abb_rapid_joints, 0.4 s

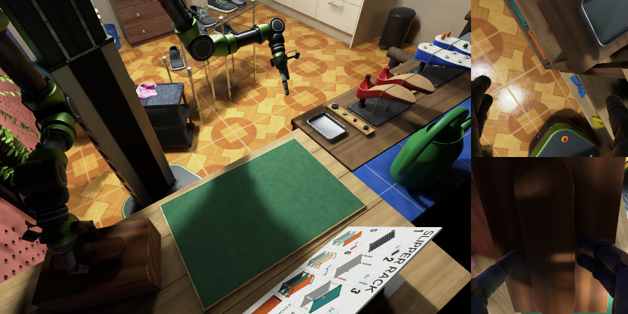R joints 27 -17 124 -12 -65 -164, 381 -397 157, 5 -5 -100, -74 67 -7, 62, tips 0 -40 145, 12 39 147, -12 39 146. L joints 63 15 76 50 -102 60, 402 590 88, 31 2 -95, 52 -84 15, 126, tips 0 75 145, 12 -74 147, -12 -74 147. Torso joints 697. Base. Camera 861 -326 780, -43 48 -76, 80 60 -8
T_ROB_R: MoveAbsJ [26.7,-16.9,124.2,-11.9,-65.0,-163.6], vmax, fine, tool0;
T_ROB_R: g_MoveTo 61.5;
T_ROB_R: Set_thumb [0.0,-39.6,145.5];
T_ROB_R: Set_index [11.5,39.1,146.7];
T_ROB_R: Set_middle [-11.5,39.1,146.5];
T_ROB_L: MoveAbsJ [63.0,14.7,75.7,49.7,-102.2,59.5], vmax, fine, tool0;
T_ROB_L: g_MoveTo 126.1;
T_ROB_L: Set_thumb [0.0,75.2,145.4];
T_ROB_L: Set_index [11.5,-74.1,146.5];
T_ROB_L: Set_middle [-11.5,-74.1,146.5];
Set_torso [696.9];
Set_base [0.0,0.0,0.0];

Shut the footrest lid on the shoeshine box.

T_ROB_R: MoveAbsJ [26.5,-14.7,134.6,-11.2,-77.4,-166.1], vmax, fine, tool0;
T_ROB_R: g_MoveTo 61.4;
T_ROB_R: Set_thumb [0.0,-39.5,145.5];
T_ROB_R: Set_index [11.5,38.8,146.7];
T_ROB_R: Set_middle [-11.5,38.9,146.4];
Set_base [0.0,-0.1,0.0];
